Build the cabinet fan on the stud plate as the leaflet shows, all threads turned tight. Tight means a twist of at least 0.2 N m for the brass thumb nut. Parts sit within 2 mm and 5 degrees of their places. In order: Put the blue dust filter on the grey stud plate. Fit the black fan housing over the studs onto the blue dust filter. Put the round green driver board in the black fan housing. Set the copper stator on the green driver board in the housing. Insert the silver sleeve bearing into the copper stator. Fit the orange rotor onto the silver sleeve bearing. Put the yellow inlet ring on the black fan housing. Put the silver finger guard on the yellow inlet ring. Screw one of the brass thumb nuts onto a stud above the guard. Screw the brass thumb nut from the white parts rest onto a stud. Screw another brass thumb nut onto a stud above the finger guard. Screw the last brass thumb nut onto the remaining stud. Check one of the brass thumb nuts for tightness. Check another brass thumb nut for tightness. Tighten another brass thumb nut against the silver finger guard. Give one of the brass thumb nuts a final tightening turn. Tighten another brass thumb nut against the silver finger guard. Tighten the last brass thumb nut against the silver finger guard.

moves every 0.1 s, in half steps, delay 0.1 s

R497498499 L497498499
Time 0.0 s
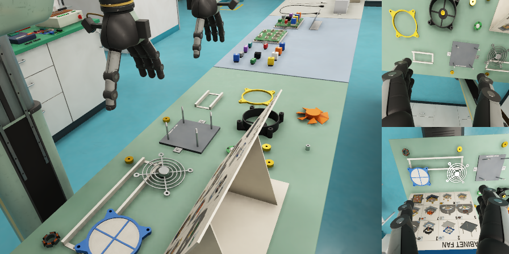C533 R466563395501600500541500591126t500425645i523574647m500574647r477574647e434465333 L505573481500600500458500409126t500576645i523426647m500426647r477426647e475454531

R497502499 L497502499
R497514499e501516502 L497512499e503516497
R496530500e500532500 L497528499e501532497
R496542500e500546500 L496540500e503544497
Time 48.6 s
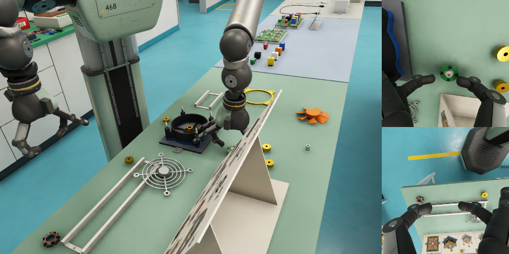C533 R409600398500600500546500589047t500466629i523602629m500531630r477600632e340515410 L517636433494600504589507455036t500529629i523388619m500475630r477398630e545530493

Rr500504496 L512520508m500505500
Lt500497500m500505500
Lt500497500m500505500
Lt500497500m500505500
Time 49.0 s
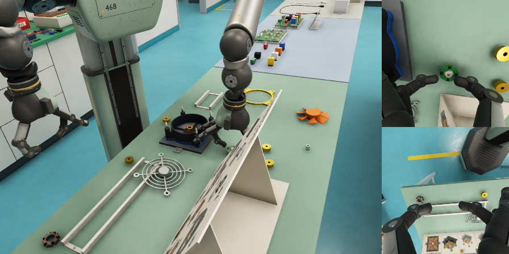C533 R409600398500600500546500589048t500466629i523603629m500532631r477599632e339515410 L518636432494600504589507455026t500525629i523388619m500481630r477398630e545530493

Lt500496500m500505500
Lt500496500m500505500
Lt500496500m500505500
Lt500496499m500505500
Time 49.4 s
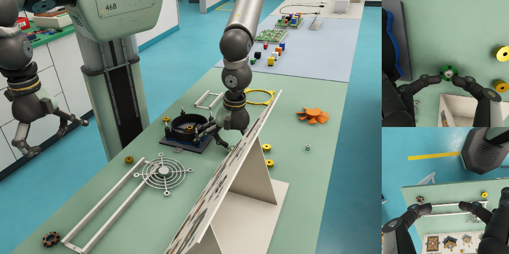C533 R409600398500600500546500589048t500466629i523603629m500532631r477599632e339515410 L518636432494600504589507455017t500521629i523388619m500486630r477398630e545530493

Lt500495499m500505500
Lt500495500m500505500
Lt500496500m500505500
Lt500496500m500505500
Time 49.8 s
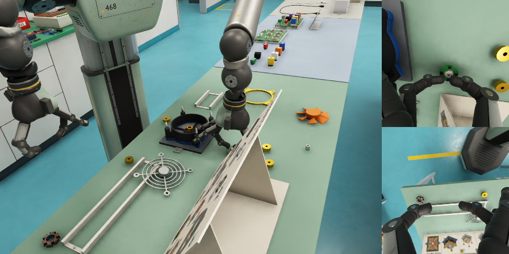C533 R409600398500600500546500589048t500466629i523603629m500532631r477599632e339515410 L518636432494600503589507454006t500516629i523388619m500492630r477398630e545530493

Lt500495500
Lt500495500
Lt500495500
Lt500495499
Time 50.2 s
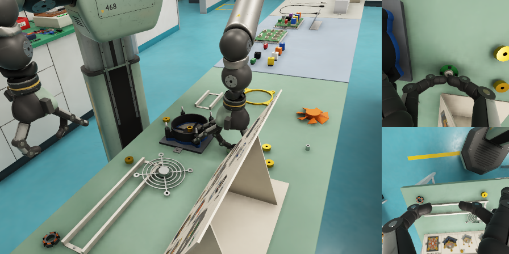C533 R409600398500600500546500589048t500466629i523603629m500532631r477599632e339515410 L518636432494600503589507454000t500512629i523388619m500496631r477398630e545530493

Lt500495499
Lt500499498m500503498r500500501
Lt500499499m500504498r500504504
Lr500506505
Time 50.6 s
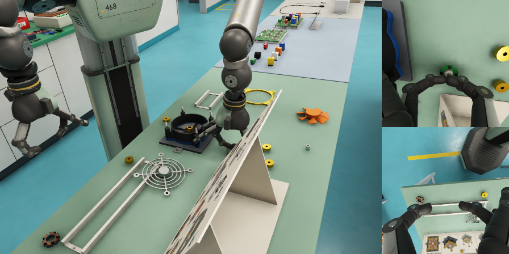C533 R409600398500600500546500589048t500466629i523603629m500532631r477599632e339515410 L518636432494600503589507454000t500509629i523388619m500495631r477398630e545530493

L512518508t500498499r500504503
L512504508t500503500m500497500r500502502
L512486508t500513501m500484501r500498499
L510462509t500521500m500474500r500497497
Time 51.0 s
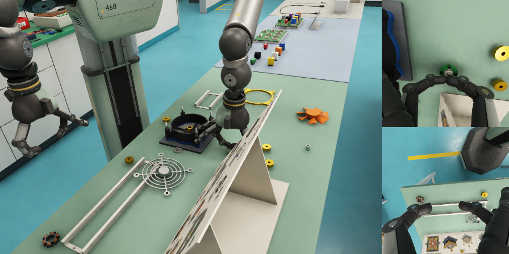C533 R409600397500600500546500589048t500466629i523603629m500532631r477599632e339515410 L518635432496600503589505454000t500511629i523389620m500494631r477402633e545530493

L507440508t500521501i500509509m500476500r500498498
L503428507496508495500t500515500r500496496
L500430506497510499500r500496497
L500450504500520500500e501462502
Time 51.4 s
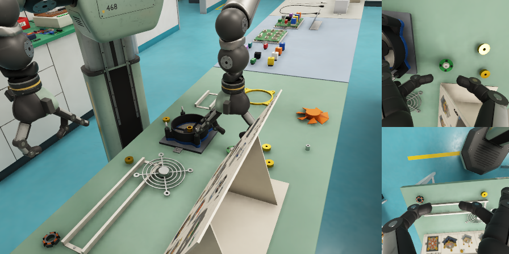C533 R409599398500600500546500589048t500466629i523603629m500532631r477599632e339515410 L519623433500600500588500452044t500531630i523398629m500469631r477404635e547523495

L498478501498532501500r500496496e497474499
L500492500498538501500t500501500r500496496
L501498504500536500500r500497497
L501498502499536498500
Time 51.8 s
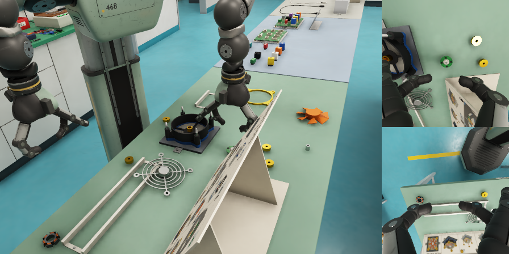C533 R409600397500600500546500589048t500466629i523603629m500532631r477599632e339515410 L519618433500600500575500434048t500534629i523398629m500468631r477399630e548517496

L499500503499536498500
L499498503498536501500
L501498502498536501500
L501498504500536500500
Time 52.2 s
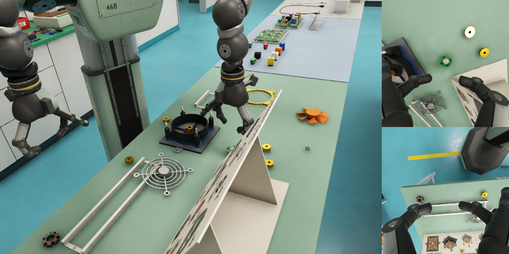C533 R409600397500600500546500589048t500466629i523603629m500532631r477599632e339515410 L519618433500600500554500416048t500534629i523398629m500468631r477398629e547515495

L501500504500536500500
L501500502500536500500
L499498503500536500500
L499498503498536501500
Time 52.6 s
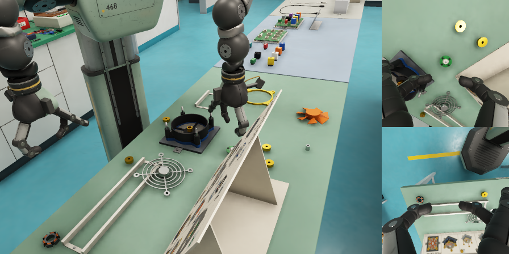C533 R409600397500600500546500589048t500466629i523603629m500532631r477599632e339515410 L519618433500600501529500404048t500534629i523398629m500468631r477398629e546513495

L499498503498536501500
L501498504500536500500
L501498502500536500500
L501500502497536499500e491486495
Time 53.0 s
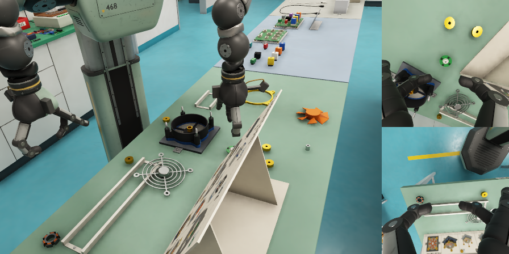C533 R409600397500600500546500589048t500466629i523603629m500532631r477599632e339515410 L519618433500600501501501400048t500534629i523398629m500468631r477398629e546511494

L501500502497536499500
L501498504500536500500
L500498504500536500500
L501500502498536501500
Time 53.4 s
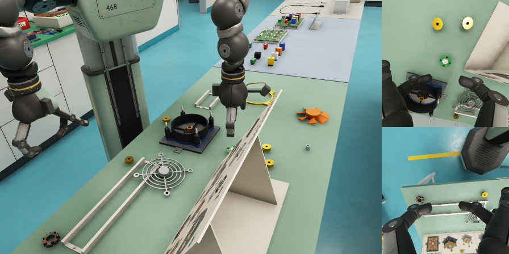C533 R409600397500600500546500589048t500466629i523603629m500532631r477599632e339515410 L520618433500600500474501403048t500534629i523398629m500468631r477398629e544508494

L499504503498534501500
L500520504500526500500
L500538504500516500500
L501542502
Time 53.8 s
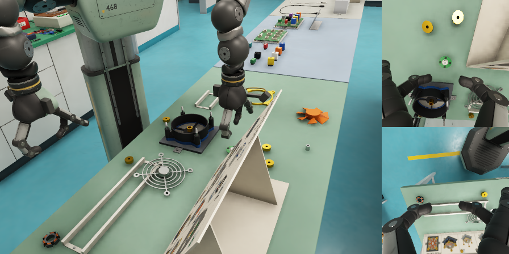C533 R409600398500600500546500589048t500466629i523603629m500532631r477599632e339515410 L519621433500600500454500411048t500534629i523398629m500468631r477398629e543508493

L503532501
L501518504
hold
hold
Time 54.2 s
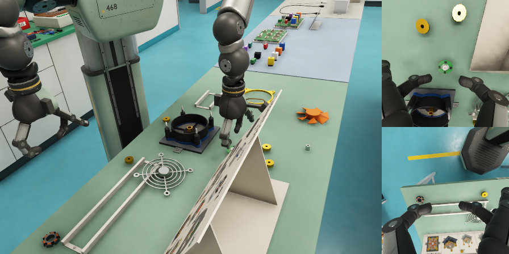C533 R409600397500600500546500589048t500466629i523603629m500532631r477599632e339515410 L520628433500600500452500412048t500534629i523398629m500468631r477398629e543512491

L499498503
hold
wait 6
L501516504
L502534506500498500500
